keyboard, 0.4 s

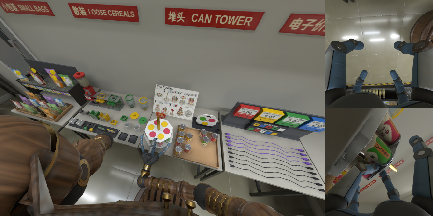R -59 834 363, 26 -25 93, -8 -97 -24, 3, tips 0 -11 178, 115 0 177, 0 12 180, -115 0 177. L -746 907 145, 0 100 0, 89 0 45, 120, tips 0 70 179, 69 0 179, 0 -69 179, -69 0 179. Base. Camera 934, 0 76 65, 100 0 0

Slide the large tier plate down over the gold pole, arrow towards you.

R> a4 s13 z27 thumb 0 -17 1 index 17 0 -9 middle 0 16 0 ring -18 0 -11
